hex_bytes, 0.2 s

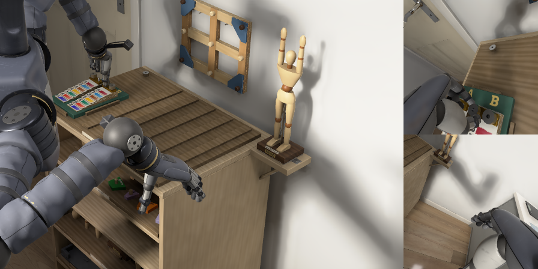R -40 852 1114, 0 100 0, 84 0 55, 96, tips 15 -12 123, 21 106 124, 4 106 125, -13 107 122, -28 104 102. L -279 1030 1987, 0 100 0, -1 0 -100, 8, tips 15 -30 124, 15 -62 125, 6 -43 74, -10 -40 66, -21 -39 59. Base. Camera 1109, 2 53 85, 100 -4 0

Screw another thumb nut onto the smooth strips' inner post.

8008008008008008000008008008008008008008008008008008008008008008008107F68047FE7FDC4EFFF80B79A7D480D8577D98008008008007FF7F47FF8007EE800800800
